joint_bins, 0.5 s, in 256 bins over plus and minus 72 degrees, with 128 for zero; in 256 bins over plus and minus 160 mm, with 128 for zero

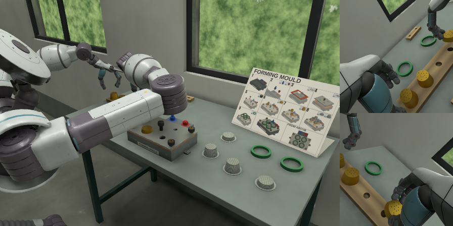R joints 137 15 -91 98 68 -72 63, 750 200 957, 0 0 -100, 90 43 0, 36, tips 21 30 153, 35 86 154, 9 88 154. L joints 145 82 -98 111 84 -64 21, 703 456 965, 1 0 -100, -98 18 -1, 58, tips 21 -19 153, 34 -97 154, 9 -97 154. Torso joints 278. Base. Camera 37 -964 1511, 56 70 -44, 78 -63 -3

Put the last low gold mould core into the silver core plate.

134 151 134 144 139 125 117 46 128 128 128 128 128 128 128 128 128 128 128 128 128 128 128 128 124 128 128 128 128 128 128 128 128 128 128 128 128 128
